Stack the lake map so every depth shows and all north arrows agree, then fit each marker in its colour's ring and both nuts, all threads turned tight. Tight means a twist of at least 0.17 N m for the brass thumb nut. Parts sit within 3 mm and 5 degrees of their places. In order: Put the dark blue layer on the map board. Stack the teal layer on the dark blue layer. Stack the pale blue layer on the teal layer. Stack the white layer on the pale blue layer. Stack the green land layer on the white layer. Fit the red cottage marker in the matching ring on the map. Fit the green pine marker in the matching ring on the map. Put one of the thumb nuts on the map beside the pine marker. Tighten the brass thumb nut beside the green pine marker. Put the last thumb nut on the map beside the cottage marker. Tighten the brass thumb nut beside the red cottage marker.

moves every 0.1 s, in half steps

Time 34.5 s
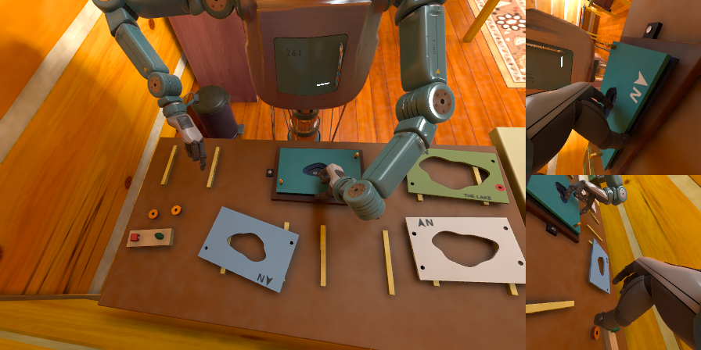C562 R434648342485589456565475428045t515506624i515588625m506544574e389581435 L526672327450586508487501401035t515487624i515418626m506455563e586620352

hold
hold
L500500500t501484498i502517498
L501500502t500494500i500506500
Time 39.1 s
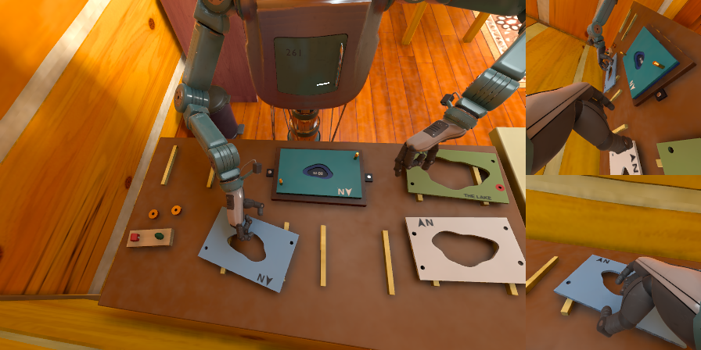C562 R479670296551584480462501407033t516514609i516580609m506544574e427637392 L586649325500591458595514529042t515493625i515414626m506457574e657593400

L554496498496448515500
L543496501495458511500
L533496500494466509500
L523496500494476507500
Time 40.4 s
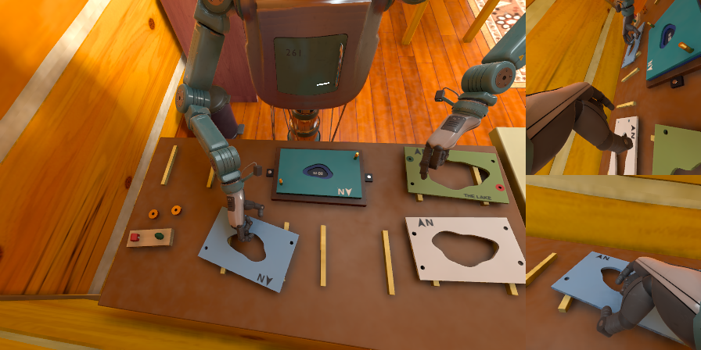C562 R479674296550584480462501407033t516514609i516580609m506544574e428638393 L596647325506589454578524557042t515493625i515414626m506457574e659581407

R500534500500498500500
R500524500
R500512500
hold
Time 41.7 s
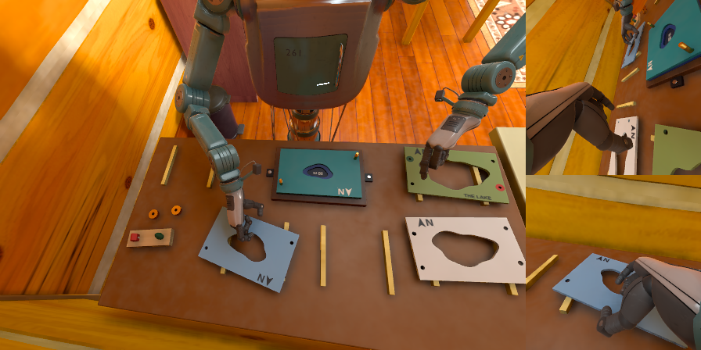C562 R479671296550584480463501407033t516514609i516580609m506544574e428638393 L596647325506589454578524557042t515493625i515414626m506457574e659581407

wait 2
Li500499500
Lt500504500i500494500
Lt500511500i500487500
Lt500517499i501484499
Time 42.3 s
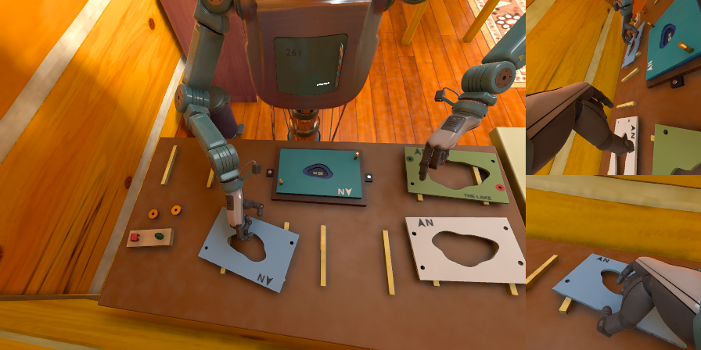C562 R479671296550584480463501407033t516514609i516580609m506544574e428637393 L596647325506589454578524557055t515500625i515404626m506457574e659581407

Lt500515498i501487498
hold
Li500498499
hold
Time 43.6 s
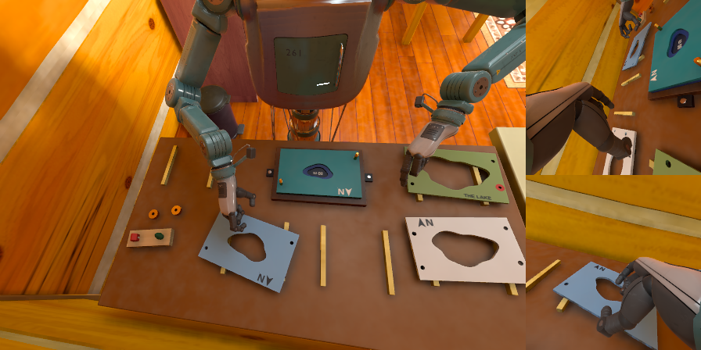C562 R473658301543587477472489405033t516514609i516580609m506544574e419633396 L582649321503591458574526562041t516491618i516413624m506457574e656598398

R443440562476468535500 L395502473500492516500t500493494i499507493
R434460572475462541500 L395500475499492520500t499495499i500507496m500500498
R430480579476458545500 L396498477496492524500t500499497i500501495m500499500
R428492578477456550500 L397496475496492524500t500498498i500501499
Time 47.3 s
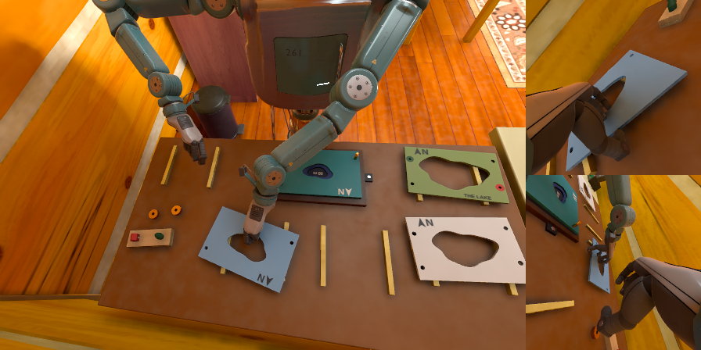C562 R434648342485588456565475428033t516514609i516580609m506544574e389581435 L478679297499600500538501593029t516484607i516422608m506456574e544613361

L498500499501500498500
Lt500498500i500501500
Lt501495498i501505498m500500499
Lt501489497i502511496m500500497
Lt501485496i502515495
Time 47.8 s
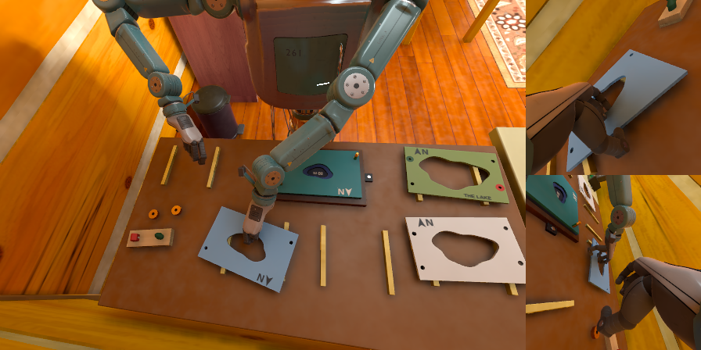C562 R434648342485588456565475428033t516514609i516580609m506544574e389581435 L477679296500600500538500593025t516480606i516425607m506456573e543612362

L500494500i502514495m500500497
L500486500i502514495m500500497
L501474498m500500497
L500464500m500500497e524484477
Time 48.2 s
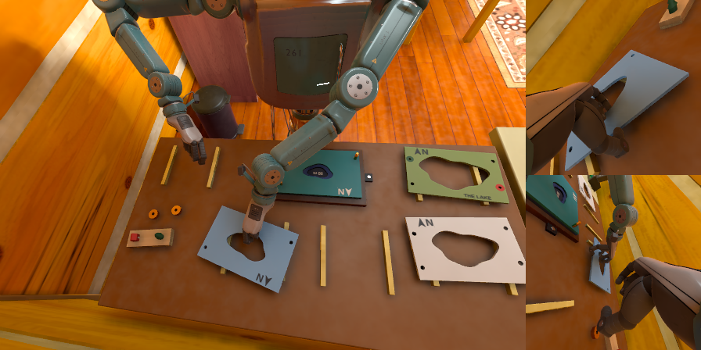C562 R434648342485588456565475428033t516514609i516580609m506544574e389581435 L477677296500600500538500593024t516480607i516426607m506456569e545612360

L500454500
L500450500m500500497
L500460500
L500474500m500500497
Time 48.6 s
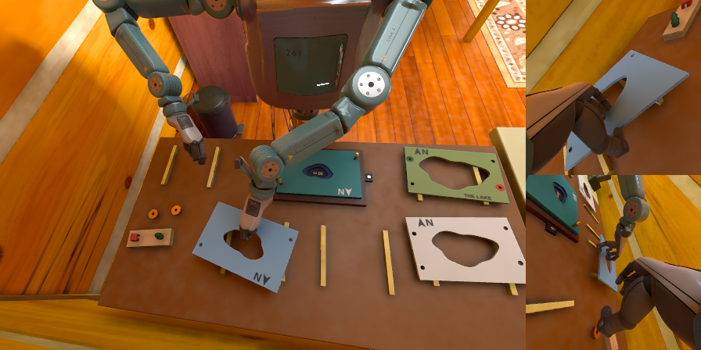C562 R434647342485588456565475428033t516514609i516580609m506544574e389581435 L477667297500600500538500593024t516480607i516426607m506456566e549608356

L500486500
hold
L500500500m500499499
hold
hold
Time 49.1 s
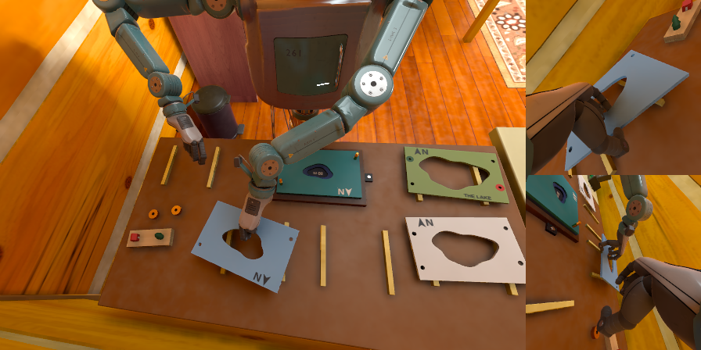C562 R434648342485588456565475428033t516514609i516580609m506544574e389581435 L478666296500600500538500593025t516480607i516426607m506455563e550607355

hold
L504494507
L514486516500498500500
L529478530499496502500
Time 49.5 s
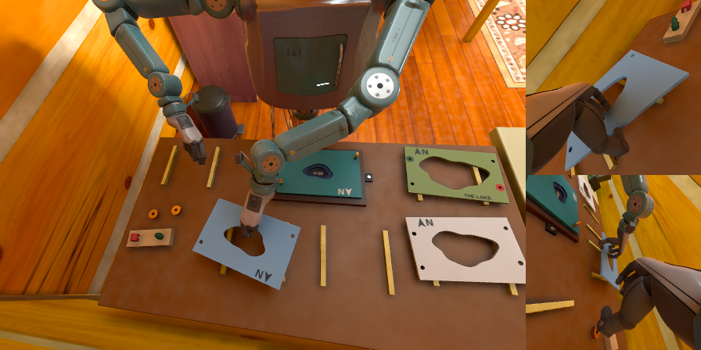C562 R434648342485588456565475428033t516514609i516580609m506544574e389581435 L479664299500600500537500593025t516480607i516426607m506455563e553608354

L542470546499494502500e576492468
L553470557500492500500e581480467
L558474565500490500500
L561484569502490501500
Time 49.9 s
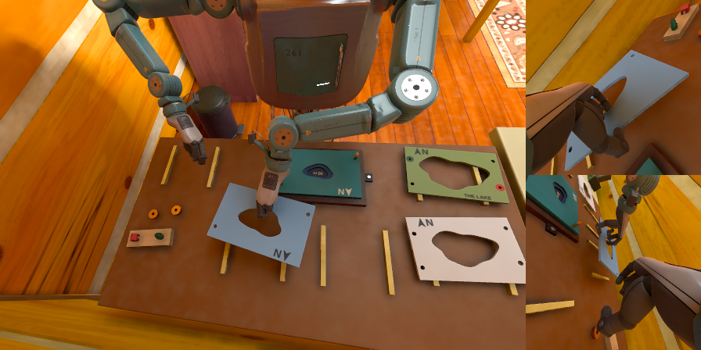C562 R434648342485588456565475428033t516514609i516580609m506544574e389581435 L489659309499600499532501595025t516480607i516426607m506455563e569606348

L562488570502490501500
L564492570502490501500
L562496570500490500500e556506500
L562500570500490500500
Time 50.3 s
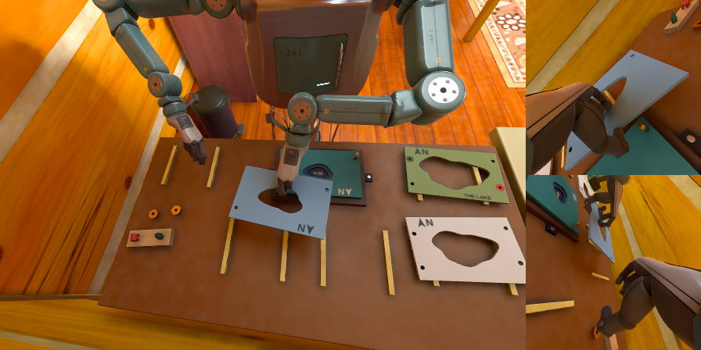C562 R434647342485588456565475428033t516514609i516580609m506544574e389581435 L502657324498600499525501597025t516480607i516426607m506455563e583609347

L562500570500490500500
L562504570502490499500
L562506570502490499500
L562510570502490501500e540516512
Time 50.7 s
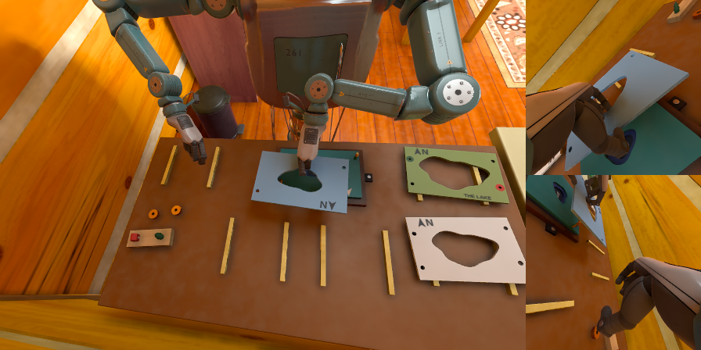C562 R434648342485588456565475428033t516514609i516580609m506544574e389581435 L515658339498600499518501598025t516480607i516426607m506455563e593612349

L561516567500490500500e538518514
L556524562500492500500e533524517
L546530553502492499500e526526519
L532528537e519520515
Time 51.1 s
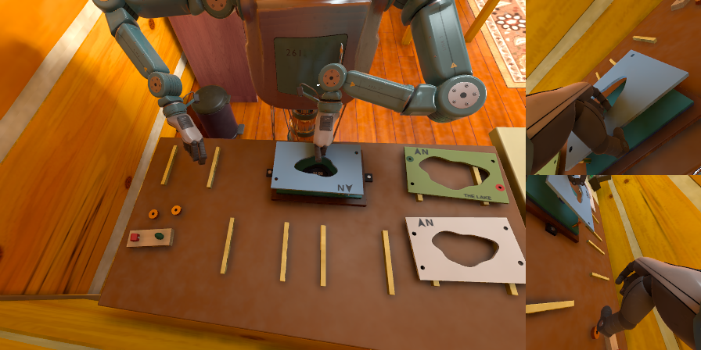C562 R434647342485588456565475428033t516514609i516580609m506544574e389581435 L528663353497600500511501599025t516480607i516426607m506455563e601617353

L519520522500498500500e512512509
L508510510500498500500
L503502503
hold
hold
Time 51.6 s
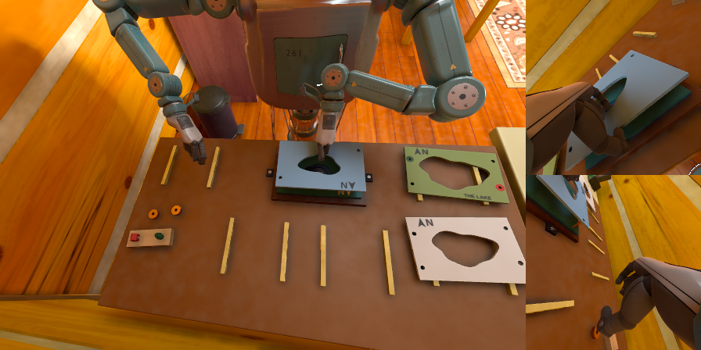C562 R434647342485588456565475428033t516514609i516580609m506544574e389581435 L530665355497600500510500599025t516480607i516426607m506455563e602619354

L501506498
L499512498
L499512498
L501506498
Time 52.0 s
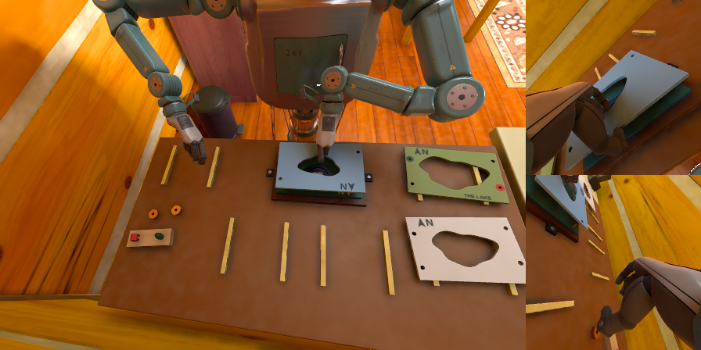C562 R434648342485588456565475428033t516514609i516580609m506544574e389581435 L530667355498600500510500599025t516480607i516426607m506455563e602619354

L502504501
hold
L499502502
L499504502
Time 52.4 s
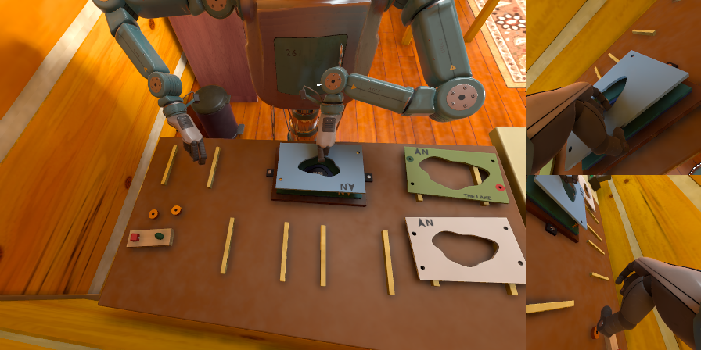C562 R434648342485588456565475428033t516514609i516580609m506544574e389581435 L530667355498600500510500599025t516480607i516426607m506455563e603620355

L498504501
L498504499
hold
hold
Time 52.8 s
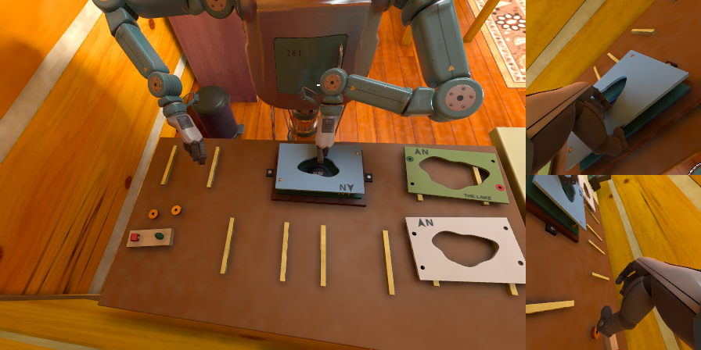C562 R434648342485588456565475428033t516514609i516580609m506544574e389581435 L530668355498600500510500599025t516480607i516426607m506455563e602620355

hold
L501500498498500499500
L501502498
L502504501
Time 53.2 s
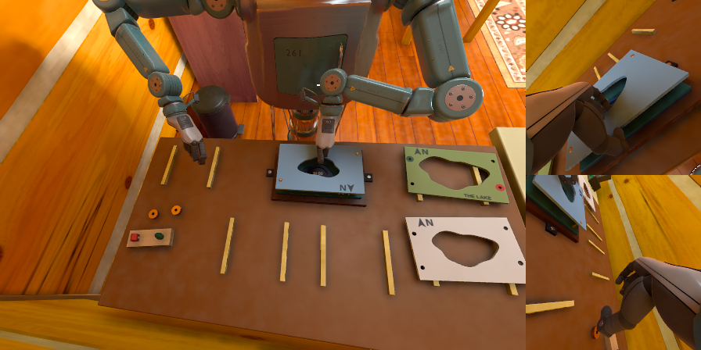C562 R434648342485588456565475428033t516514609i516580609m506544574e389581435 L530669354498600499510501599025t516480607i516426607m506455563e603620355

L502506501
L499506502
L499506502
L498506499
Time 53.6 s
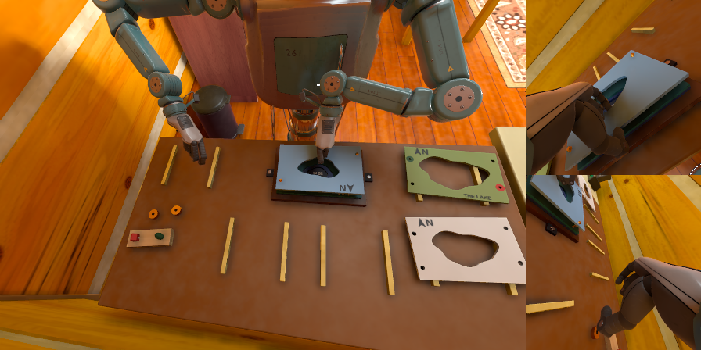C562 R434648342485588456565475428033t516514609i516580609m506544574e389581435 L530670355498600499510501599025t516480607i516426607m506455563e603621355

L499506498
L500510500
L502514501
L500516500
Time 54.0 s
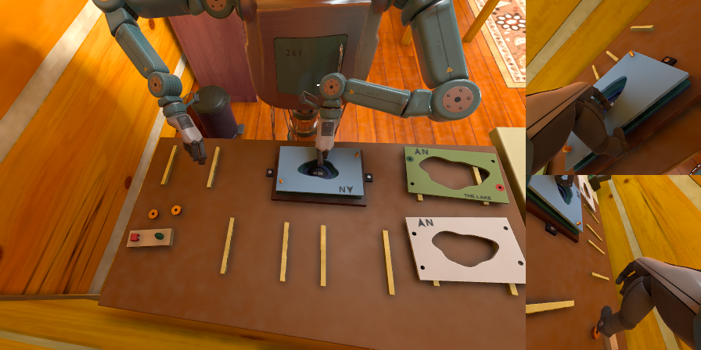C562 R434648342485588456565475428033t516514609i516580609m506544574e389581435 L530672355498600499510501599025t516480607i516426607m506455563e603622356

L500516500
L500510500
hold
hold
L500500500t501489497i501511497
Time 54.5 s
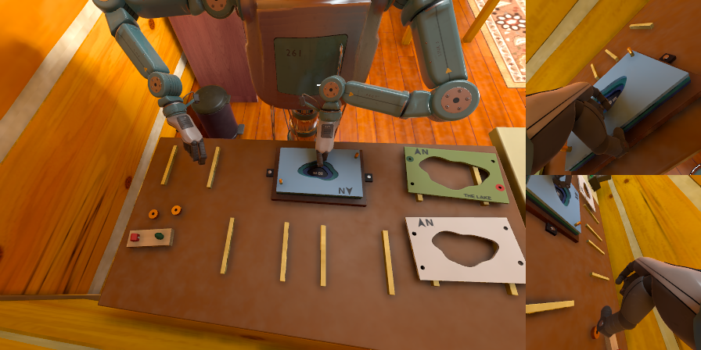C562 R434648342485588456565475428033t516514609i516580609m506544574e389581435 L530675355498600499510501599025t516480607i516426607m506455563e603623357

Lt500496499i500504499
Lt500501500i500499500
hold
Lt499502501i500498500
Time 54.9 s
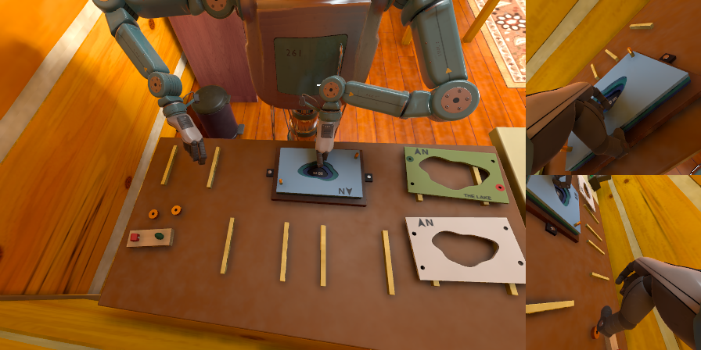C562 R434648342485588456565475428033t516514609i516580609m506544574e389581435 L530675355498600499510501599027t516481607i516424608m506455563e603623357

Lt499502501
Lt499502501
Lt500501500
Li500499500m500501504
Lm500501507
Lm500501507
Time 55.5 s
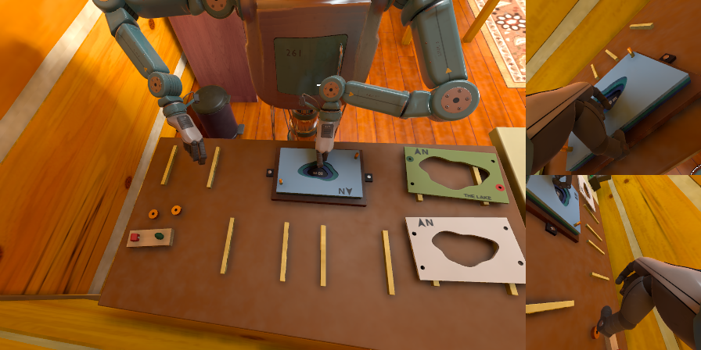C562 R434648342485588456565475428033t516514609i516580609m506544574e389581435 L530675355498600499510501599029t515484608i516422608m506456567e603623357

Lm500500506
Lt501501500m500500504
Lm500500503
L501496498
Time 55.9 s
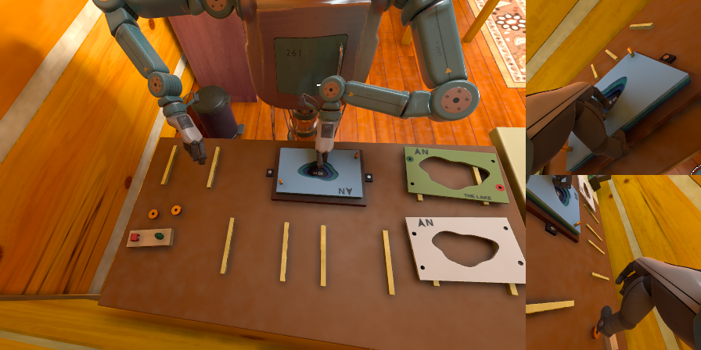C562 R434648342485588456565475428033t516514609i516580609m506544574e389581435 L530675355498600499510501599030t516484608i516422608m506457573e603623357

L501486498
L500472500e498484491
L500452500e496476484
L499438502e492474483
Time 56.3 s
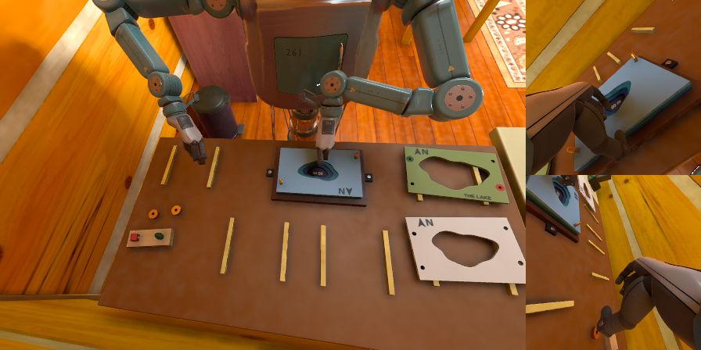C562 R434647342485588456565475428033t516514609i516580609m506544574e389581435 L530669354498600499510501599030t516485608i516422608m506457574e603620355

L500444500
L500462500
L500482500
hold
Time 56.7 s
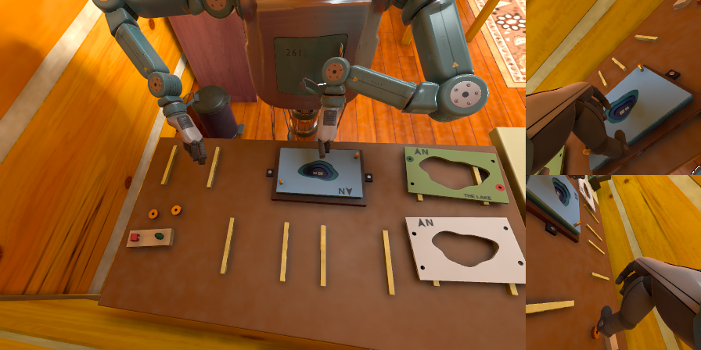C562 R434648342485588456565475428033t516514609i516580609m506544574e389581435 L530660354498600499510501599030t516485608i516422608m506457574e602617353

hold
hold
L505494489501500498500i500501500
L514488477t500496500i501504499m500500499
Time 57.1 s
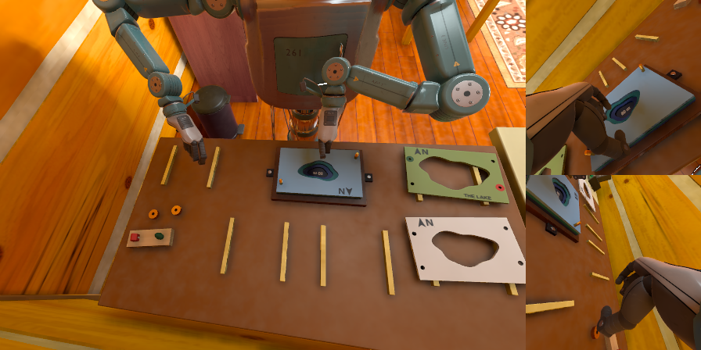C562 R434648342485588456565475428033t516514609i516580609m506544574e389581435 L531659353499600499510501599030t516484608i516423608m506457574e602616353

L528478456497500495500t500499499i500502500m500500501
L541470436496498493500t500498499i500503499m500499500
L555466423492498492500t500493498i501507498m500500498e559450503
L565468418485498494500t500499499i500500501m500500501e571452512
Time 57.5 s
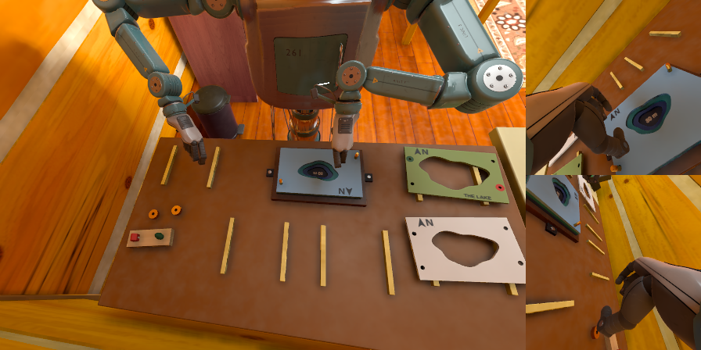C562 R434648342485588456565475428033t516514609i516580609m506544574e389581435 L539654341503600496510504599024t516481607i517427606m506456573e612609353

L574476420478498498500t500501500i499497501m500500501e584462528
L581484426472498503500i499496501e587476545
L586490429467498508500e594482561
L588494432465498509500e589488571
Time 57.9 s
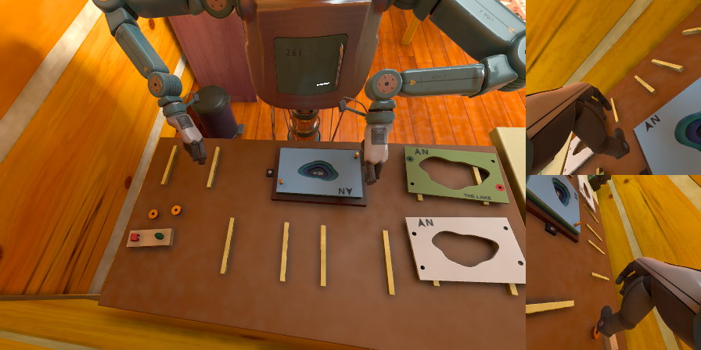C562 R434647342485588456565475428033t516514609i516580609m506544574e389581435 L558650322500597474507526596026t516482607i516425607m506456574e630602362

L588496432466498506500e576486567
L586500429471498501500
L583500426483498494500
L582500422497496487500
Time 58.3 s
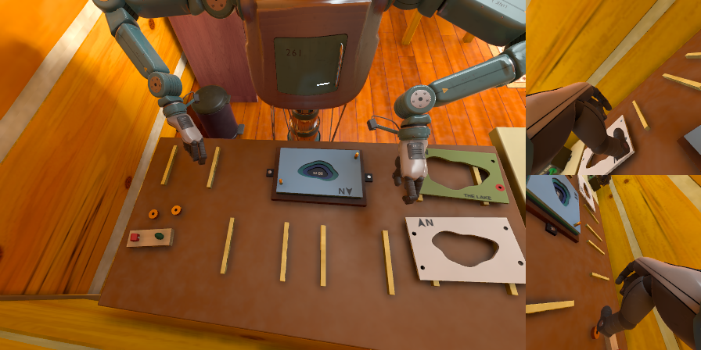C562 R434647342485588456565475428033t516514609i516580609m506544574e389581435 L576649306503591459507541591026t516482607i516425607m506456574e643599374

L579500417510492478500
L576502414520490472500
L572502413525490467500e473472460
L572504413527490466500e463474451
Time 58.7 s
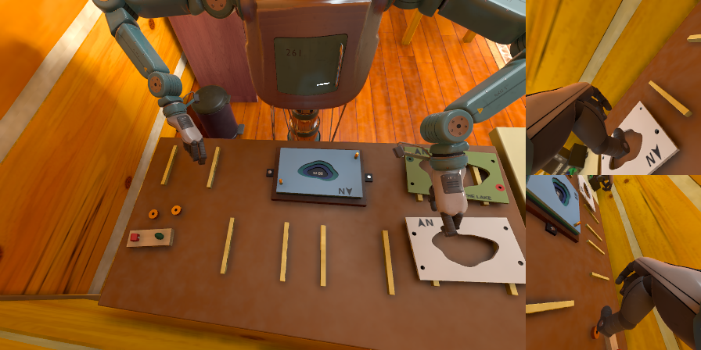C562 R434647342485588456565475428033t516514609i516580609m506544574e389581435 L593650288525593473508526596026t516482607i516425607m506456574e641594370

L572510415526490465500e452482446
L571520417523490467500
L568538422518490472500
L562558429512492476500
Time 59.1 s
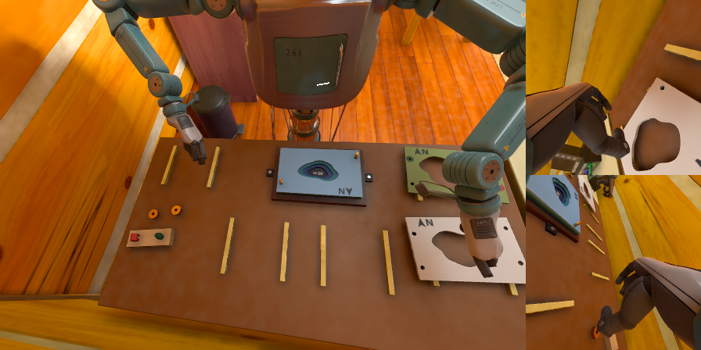C562 R434647342485588456565475428033t516514609i516580609m506544574e389581435 L608656272546588490504509600026t516482606i516425607m506456574e630593359

L552570441506496483500
L543572455501498488500
L530558471500500492500
L517538484499500496500
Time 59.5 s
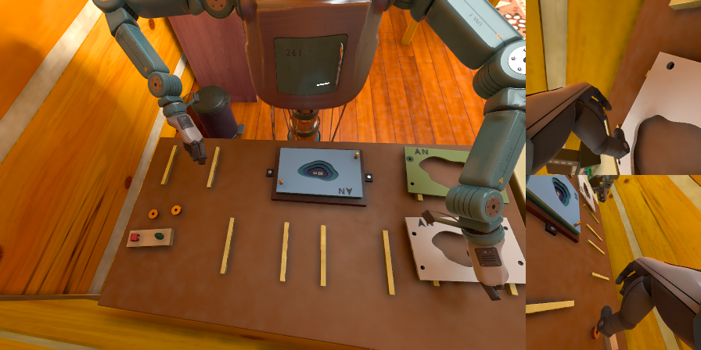C562 R434648342485588456565475428033t516514609i516580609m506544574e389581435 L617668263553585493503506600026t516482606i516425607m506456574e619600354

L506520493
hold
hold
hold
